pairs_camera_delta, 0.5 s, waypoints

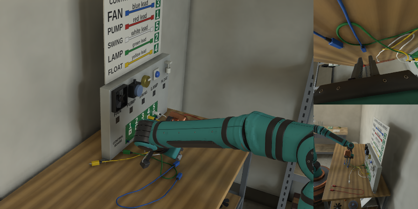R 68 182 1319, 42 39 82, -78 -30 55, 18. Base. Camera 778, 4 -90 -43

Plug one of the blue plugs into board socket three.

position x=-3 y=+30 z=+14 rotation rx=+7.8 ry=+0.0 rz=-6.4 | base forward=+0 left=+0 turn_left=+0.0
